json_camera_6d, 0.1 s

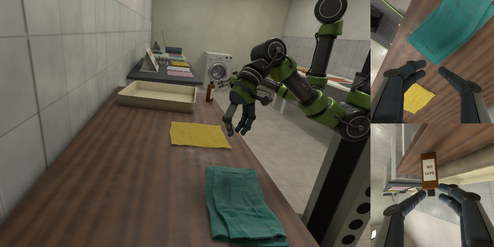R 236 -250 1463, -68 18 71, -68 22 -70, 24, tips 0 -21 145, 12 20 147, -12 20 147. L 153 20 682, -10 92 37, -81 14 -57, 24, tips 0 21 145, 12 -20 146, -12 -20 147. Base. Camera 1249, 10 -92 -37
{"right": {"position": [0.236, -0.250, 1.463], "rotation": [0.282, 0.959, 0.024, -0.676, 0.216, -0.704], "gripper": 0.024, "thumb": [0.000, -0.021, 0.145], "index": [0.012, 0.020, 0.147], "middle": [-0.012, 0.020, 0.147]}, "left": {"position": [0.153, 0.020, 0.682], "rotation": [0.583, 0.361, -0.728, -0.806, 0.144, -0.574], "gripper": 0.024, "thumb": [0.000, 0.021, 0.145], "index": [0.012, -0.020, 0.146], "middle": [-0.012, -0.020, 0.147]}, "base": [0.000, 0.000, 0.000]}

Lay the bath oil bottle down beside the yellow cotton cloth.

{"right": {"position": [0.236, -0.247, 1.469], "rotation": [0.285, 0.958, 0.027, -0.670, 0.220, -0.709], "gripper": 0.028, "thumb": [0.000, -0.024, 0.145], "index": [0.012, 0.023, 0.147], "middle": [-0.012, 0.023, 0.147]}, "left": {"position": [0.153, 0.018, 0.684], "rotation": [0.583, 0.360, -0.728, -0.806, 0.143, -0.574], "gripper": 0.024, "thumb": [0.000, 0.022, 0.146], "index": [0.012, -0.020, 0.147], "middle": [-0.012, -0.021, 0.147]}, "base": [0.000, 0.000, 0.000]}
